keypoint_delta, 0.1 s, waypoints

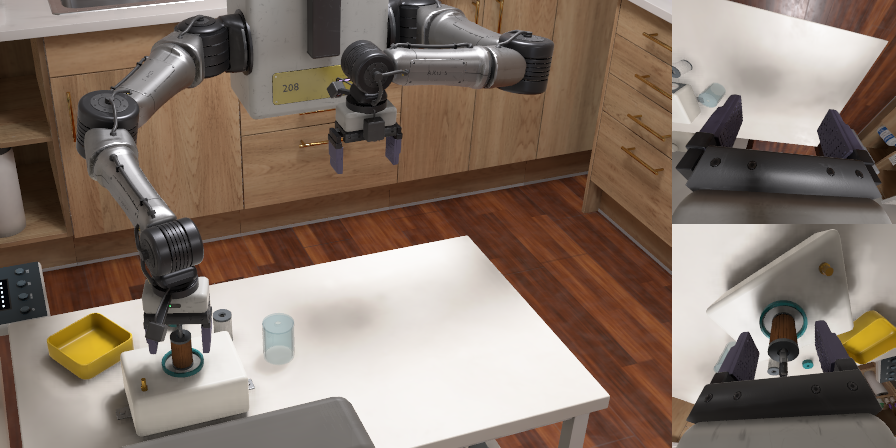R -229 941 1171, 0 100 0, -100 0 -5, 70. L 60 795 1501, 0 100 0, 94 0 35, 94. Camera 1064, 1 53 85, 100 -1 0

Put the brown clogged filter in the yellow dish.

R501503500459500497539500501 L500500500
